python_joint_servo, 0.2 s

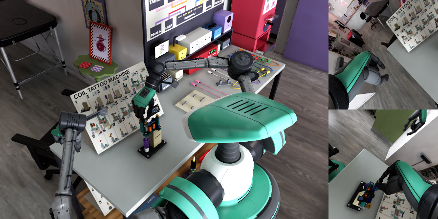R joints -52 137 64 95 144 -61 -54, 465 -72 1109, -2 4 -100, -2 100 4, 6, tips 15 32 124, 16 61 126, 7 45 72, -10 41 65, -21 40 57. L joints 114 70 -77 112 88 -85 33, 471 258 1200, 0 0 -100, -98 17 0, 10, tips 15 -29 124, 15 -64 126, 7 -44 74, -10 -40 66, -21 -39 59. Torso joints 278. Base. Camera -223 566 1950, 51 -56 -65, -74 -67 0
right.servo_j([-0.915, 2.392, 1.124, 1.662, 2.521, -1.059, -0.951])
right.gripper.move(0.006)
right.move_thumb(0.015, 0.032, 0.124)
right.move_index(0.016, 0.061, 0.126)
right.move_middle(0.007, 0.045, 0.072)
right.move_ring(-0.010, 0.041, 0.065)
right.move_little(-0.021, 0.040, 0.057)
left.servo_j([1.990, 1.226, -1.341, 1.963, 1.531, -1.488, 0.580])
left.gripper.move(0.010)
left.move_thumb(0.015, -0.029, 0.124)
left.move_index(0.015, -0.064, 0.126)
left.move_middle(0.007, -0.044, 0.074)
left.move_ring(-0.010, -0.040, 0.066)
left.move_little(-0.021, -0.039, 0.059)
torso.move(0.278)
base.move(0.000, 0.000, 0.000)

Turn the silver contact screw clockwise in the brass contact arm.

right.gripper.move(0.010)
right.move_thumb(0.009, 0.030, 0.124)
right.move_index(0.021, 0.064, 0.126)
right.move_middle(0.007, 0.045, 0.071)
left.gripper.move(0.009)
left.move_middle(0.006, -0.043, 0.074)
left.move_little(-0.021, -0.039, 0.060)
